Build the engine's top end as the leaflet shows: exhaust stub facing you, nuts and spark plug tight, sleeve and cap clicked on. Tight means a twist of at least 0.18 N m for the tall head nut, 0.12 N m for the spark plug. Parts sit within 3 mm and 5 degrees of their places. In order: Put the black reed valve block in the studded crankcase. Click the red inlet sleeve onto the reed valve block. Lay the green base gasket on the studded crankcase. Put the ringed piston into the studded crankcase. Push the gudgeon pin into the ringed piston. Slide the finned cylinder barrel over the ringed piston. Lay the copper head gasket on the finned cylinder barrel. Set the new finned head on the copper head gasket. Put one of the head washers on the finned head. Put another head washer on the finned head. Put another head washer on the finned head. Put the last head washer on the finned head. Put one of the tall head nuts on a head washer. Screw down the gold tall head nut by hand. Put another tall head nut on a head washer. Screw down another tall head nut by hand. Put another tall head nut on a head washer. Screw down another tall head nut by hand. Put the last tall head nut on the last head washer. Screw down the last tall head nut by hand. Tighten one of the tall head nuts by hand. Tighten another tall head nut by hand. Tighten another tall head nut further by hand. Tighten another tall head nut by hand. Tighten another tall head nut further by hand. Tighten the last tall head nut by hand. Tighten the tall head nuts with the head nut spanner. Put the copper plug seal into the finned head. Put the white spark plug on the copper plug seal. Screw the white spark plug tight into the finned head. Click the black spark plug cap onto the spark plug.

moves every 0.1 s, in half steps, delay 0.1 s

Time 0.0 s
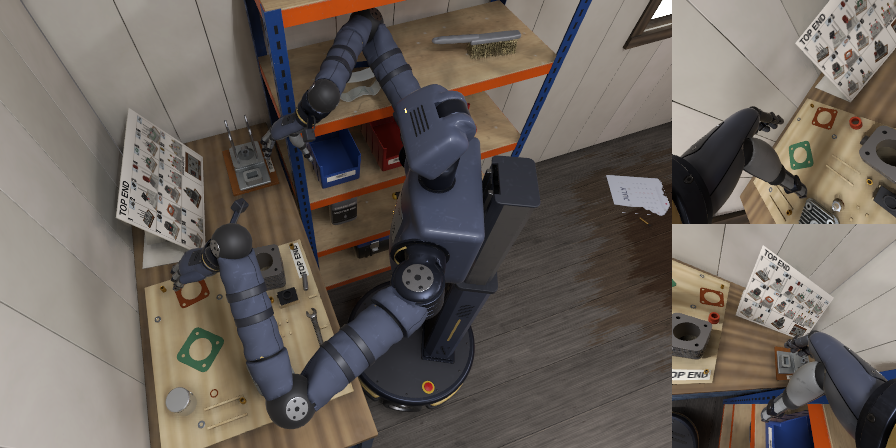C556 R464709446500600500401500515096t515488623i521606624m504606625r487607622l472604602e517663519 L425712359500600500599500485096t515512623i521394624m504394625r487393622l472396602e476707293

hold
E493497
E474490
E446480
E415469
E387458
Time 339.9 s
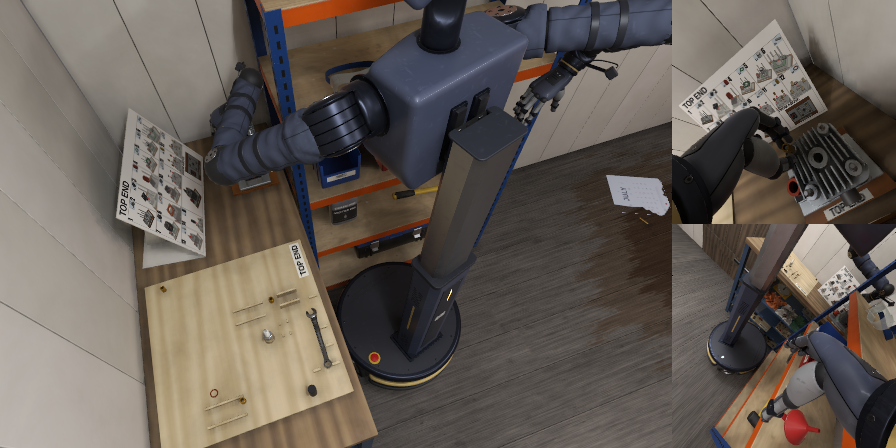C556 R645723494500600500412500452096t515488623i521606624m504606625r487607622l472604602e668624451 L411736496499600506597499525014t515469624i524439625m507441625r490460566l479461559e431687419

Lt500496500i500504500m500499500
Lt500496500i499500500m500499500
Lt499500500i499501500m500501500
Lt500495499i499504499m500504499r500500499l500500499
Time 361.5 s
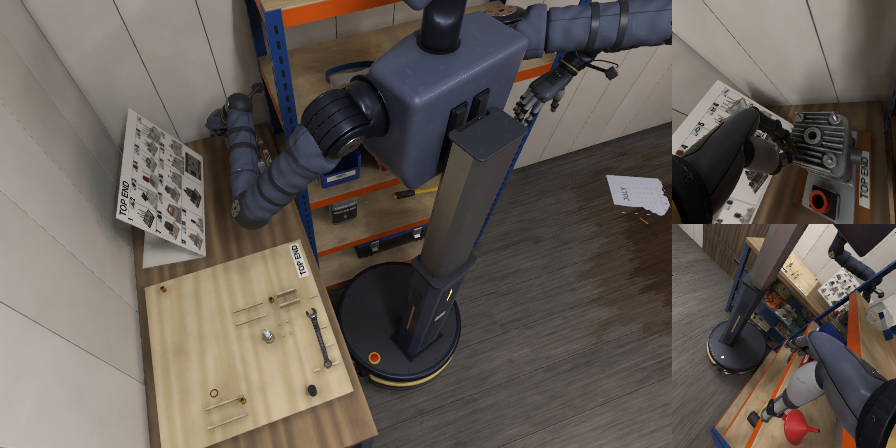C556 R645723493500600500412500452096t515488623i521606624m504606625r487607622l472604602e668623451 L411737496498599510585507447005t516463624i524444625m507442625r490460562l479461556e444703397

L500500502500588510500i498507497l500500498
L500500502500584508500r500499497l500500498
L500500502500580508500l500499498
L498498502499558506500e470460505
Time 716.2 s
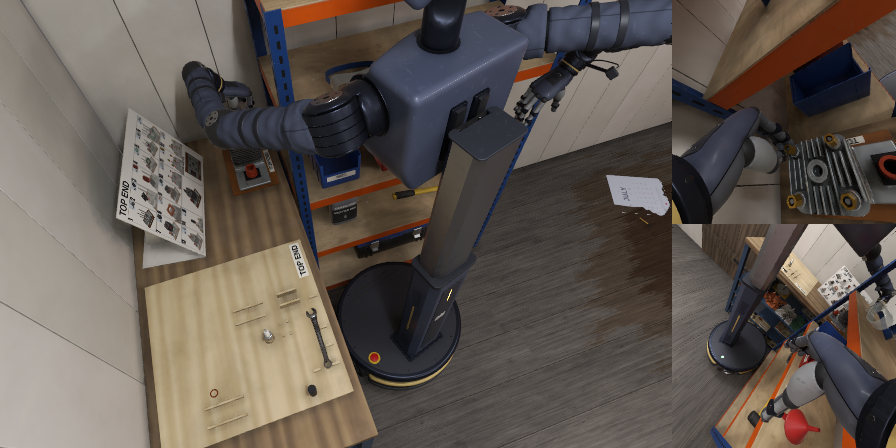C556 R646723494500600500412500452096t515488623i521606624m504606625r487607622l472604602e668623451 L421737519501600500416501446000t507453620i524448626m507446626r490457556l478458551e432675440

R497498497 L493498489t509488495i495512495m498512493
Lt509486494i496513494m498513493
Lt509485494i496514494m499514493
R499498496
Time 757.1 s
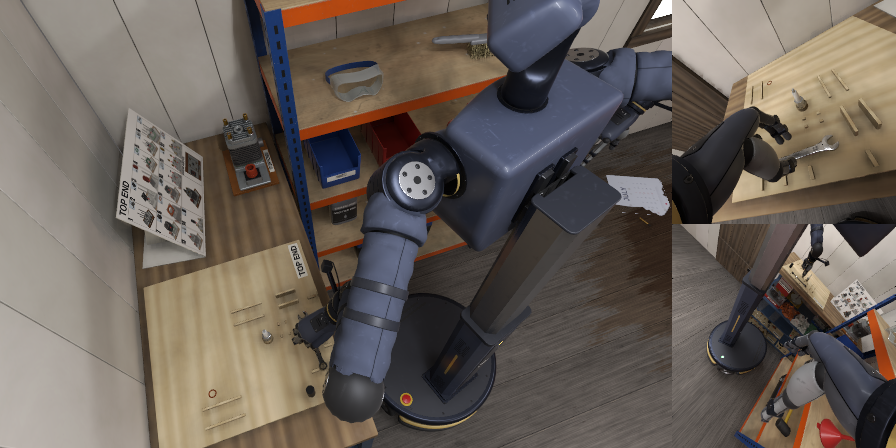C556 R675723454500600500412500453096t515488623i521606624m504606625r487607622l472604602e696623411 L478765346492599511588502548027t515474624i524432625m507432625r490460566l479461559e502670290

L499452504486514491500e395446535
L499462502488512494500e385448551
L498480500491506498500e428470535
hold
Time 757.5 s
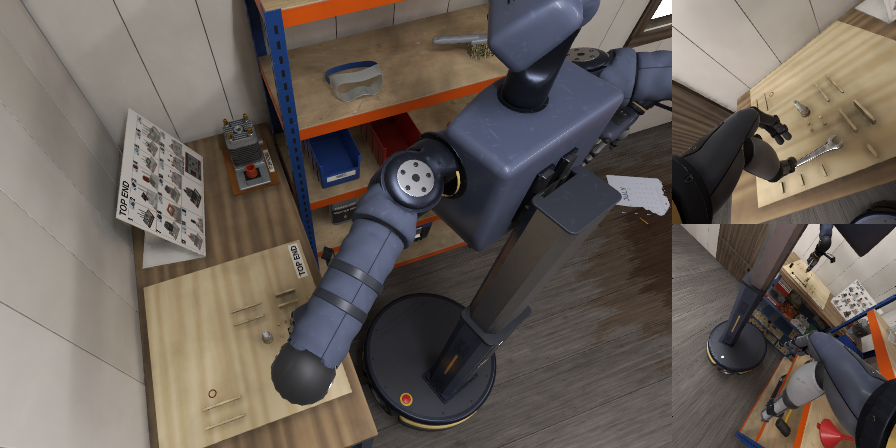C556 R674723454500600500412500453096t515488623i521606624m504606625r487607622l472604602e697623411 L478755347498600501593502538027t515474624i524432625m507432625r490460566l479461559e483659295

L500500500500500500500
hold
hold
L500500500
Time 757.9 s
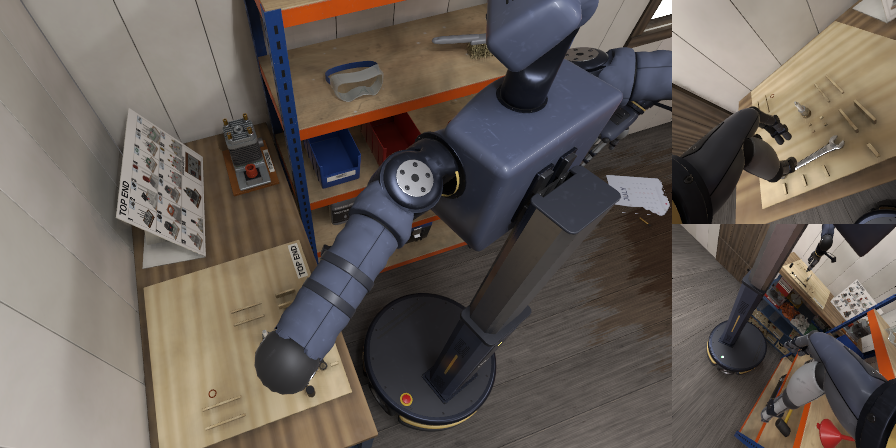C556 R674723454500600500412500453096t515488623i521606624m504606625r487607622l472604602e696623411 L477754347498600499593502537027t515474624i524432625m507432625r490460566l479461559e480658297

hold
hold
hold
hold
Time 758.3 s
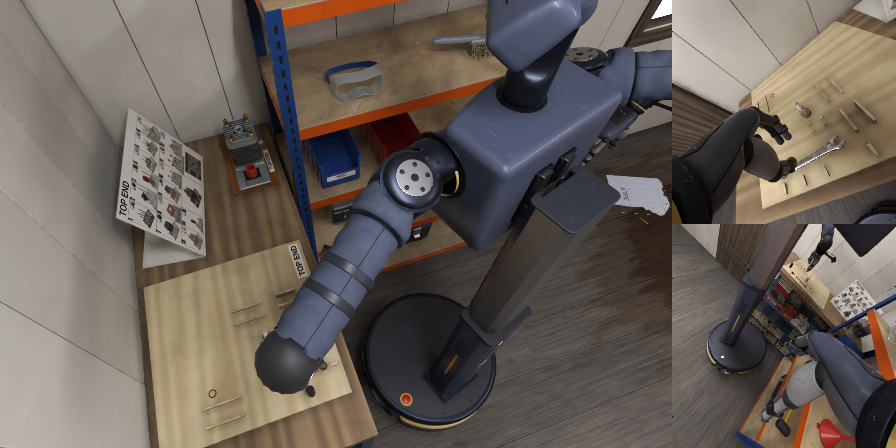C556 R674723454500600500412500453096t515488623i521606624m504606625r487607622l472604602e696623411 L477754347498600499593502537027t515474624i524432625m507432625r490460566l479461559e480658297

hold
Li500499500
Lt500505502i499493502m499505497
Lt500517503i497482503m498517485
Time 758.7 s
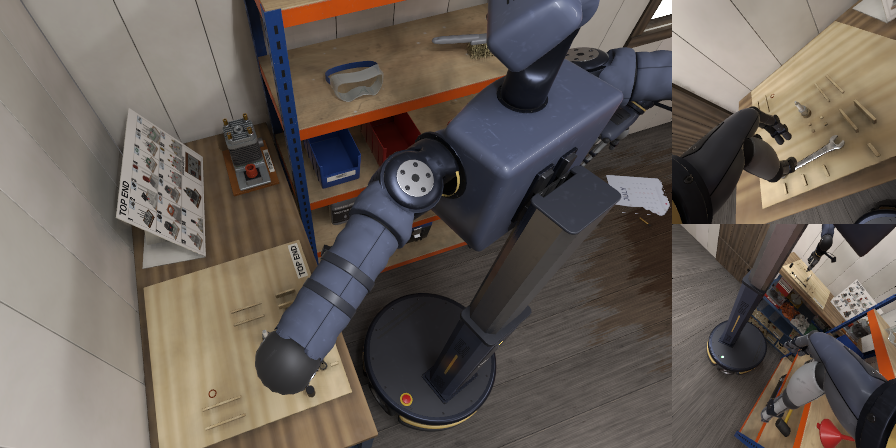C556 R674723454500600500412500453096t515488623i521606624m504606625r487607622l472604602e696623411 L478754346498600499593502537028t515475624i524432625m507432625r490460566l479461559e480658297

Lt500525501i494472500m499524467
Lt500527498i495471497m501517457
Lt500522496i494481496m501507471
Lm501500485
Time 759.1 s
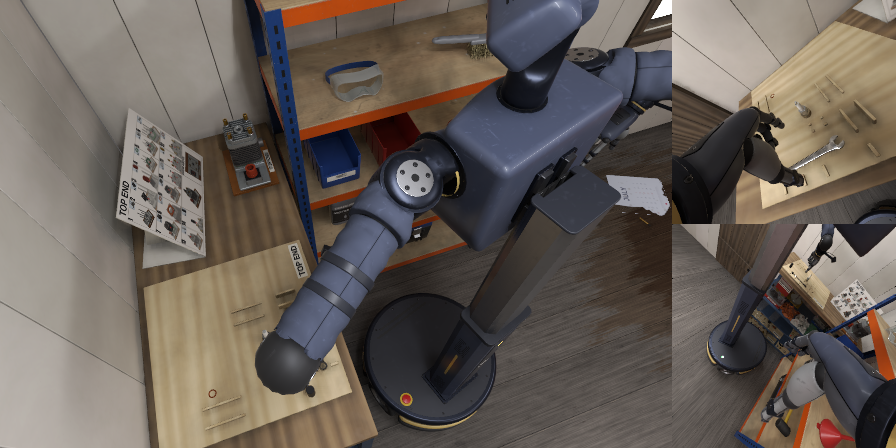C556 R674723454500600500412500453096t515488623i521606624m504606625r487607622l472604602e696623411 L478754346498600500593502537060t515503625i518399625m506457583r490460566l479461559e480658297

Li498498499
Lm500500497
hold
Lm500500499 B502500500
B510500500
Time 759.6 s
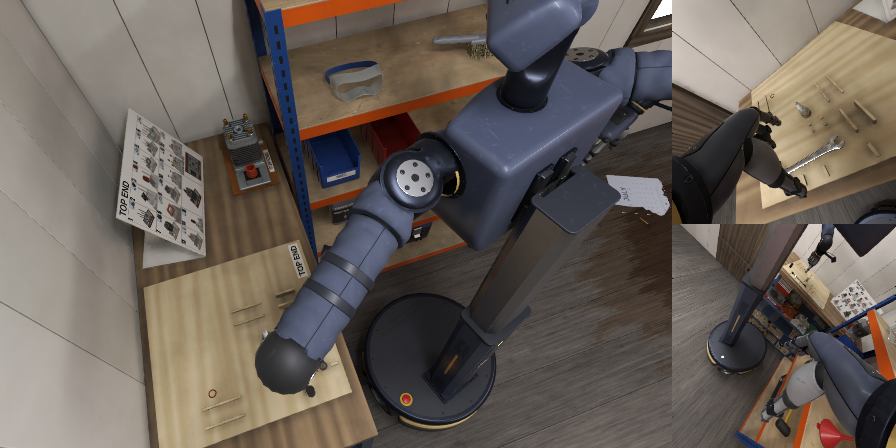C556 R674723454500600500412500453096t515488623i521606624m504606625r487607622l472604602e696623411 L478754346498600499593502537071t515512623i515395624m506457575r490460566l479461559e480658297

B524500500
B538500500
B549500500
B556500500
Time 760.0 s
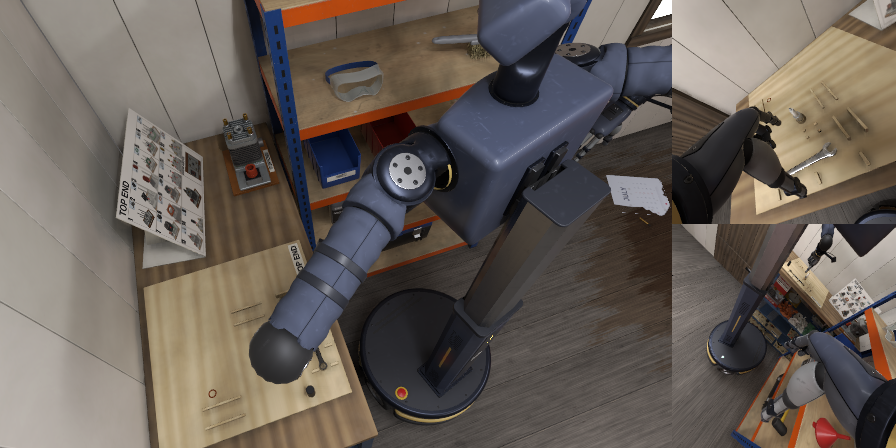C556 R670723460499600500412500453096t515488623i521606624m504606625r487607622l472604602e691623419 L473754353498600500593502537072t515512623i515395624m506457574r490460566l479461559e474658305

B558500500
B556500500
B550500500
B540500500
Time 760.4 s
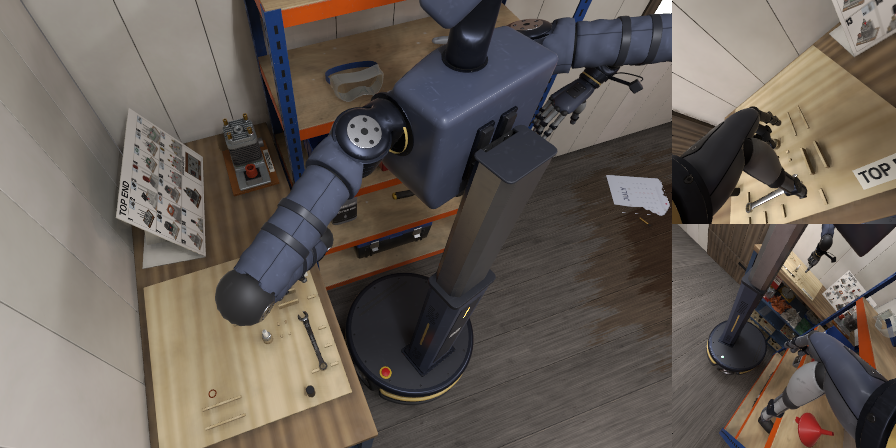C556 R654723482500600500412500452096t515488623i521606624m504606625r487607622l472604602e677623439 L457754374498600499593502537072t515512623i515395624m506457574r490460566l479461559e460658324

B526500500
B512500500
hold
hold
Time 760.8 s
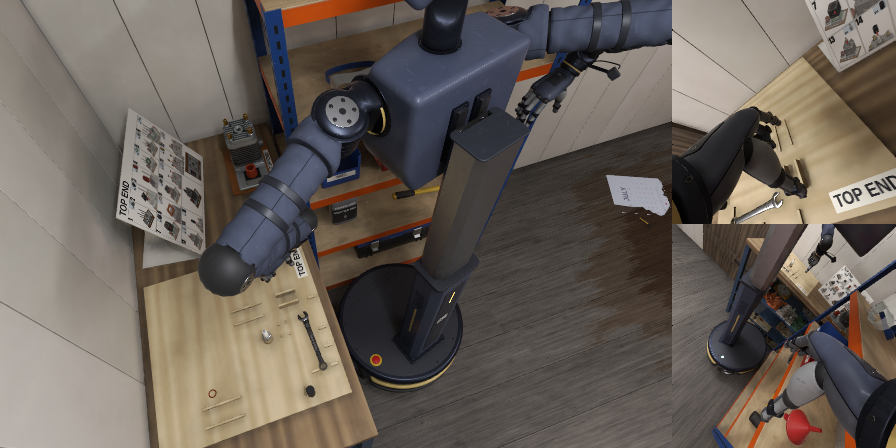C556 R646723493500600499412500452096t515488623i521606624m504606625r487607622l472604602e669623449 L450754385499600499593502537072t515512623i515395624m506457574r490460566l479461559e453658335

hold
hold
hold
hold
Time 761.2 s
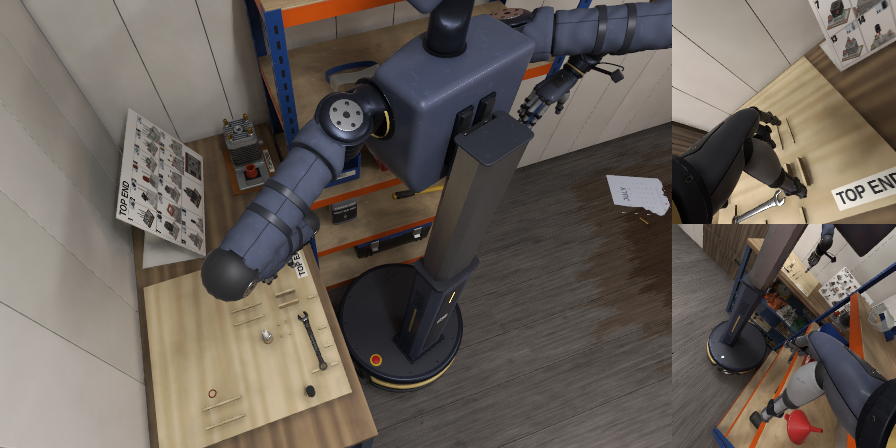C556 R648723491500600500412500452096t515488623i521606624m504606625r487607622l472604602e669623448 L451754383498600500593502537072t515512623i515395624m506457574r490460566l479461559e453658334

hold
hold
hold
hold
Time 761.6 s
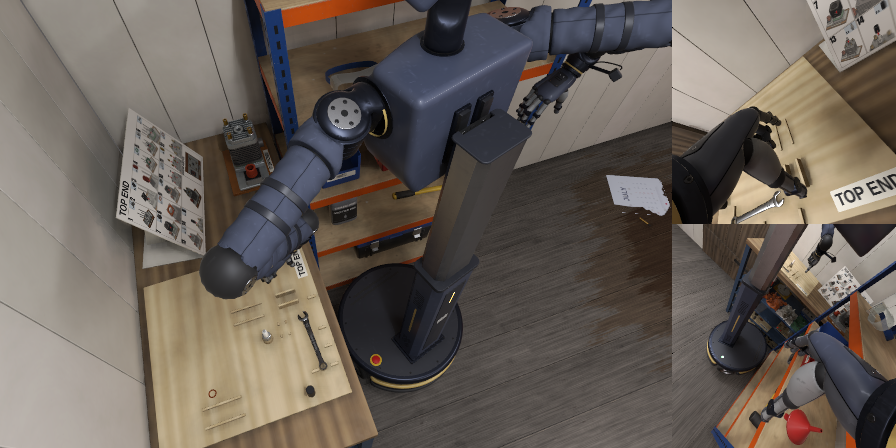C556 R647723491500600500412500452096t515488623i521606624m504606625r487607622l472604602e669623449 L451754384498600499593502537072t515512623i515395624m506457574r490460566l479461559e453658334

hold
hold
hold
hold
